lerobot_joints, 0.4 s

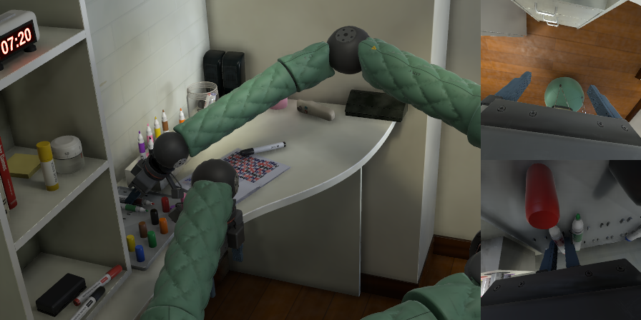R joints 103 25 -120 80 67 -45 -113, 1043 -105 772, 64 5 -77, -7 100 0, 15. L joints 88 53 -79 126 94 -98 74, 613 188 865, 0 0 -100, 0 -100 0, 110. Torso joints 461. Base. Camera 9 1191 1768, 42 -77 -49, -89 -45 -7
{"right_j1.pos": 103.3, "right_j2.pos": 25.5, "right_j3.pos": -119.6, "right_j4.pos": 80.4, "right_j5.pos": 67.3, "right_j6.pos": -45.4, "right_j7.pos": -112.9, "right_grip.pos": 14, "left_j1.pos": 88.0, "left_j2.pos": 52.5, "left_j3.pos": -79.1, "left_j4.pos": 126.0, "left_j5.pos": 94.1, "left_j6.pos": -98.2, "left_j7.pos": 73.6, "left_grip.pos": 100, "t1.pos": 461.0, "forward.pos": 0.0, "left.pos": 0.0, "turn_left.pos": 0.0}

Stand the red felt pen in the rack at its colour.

{"right_j1.pos": 104.8, "right_j2.pos": 27.5, "right_j3.pos": -116.3, "right_j4.pos": 81.2, "right_j5.pos": 70.5, "right_j6.pos": -46.6, "right_j7.pos": -104.5, "right_grip.pos": 0, "left_j1.pos": 88.0, "left_j2.pos": 52.5, "left_j3.pos": -79.1, "left_j4.pos": 126.0, "left_j5.pos": 94.0, "left_j6.pos": -98.2, "left_j7.pos": 73.6, "left_grip.pos": 100, "t1.pos": 461.9, "forward.pos": 0.0, "left.pos": 0.0, "turn_left.pos": 0.0}
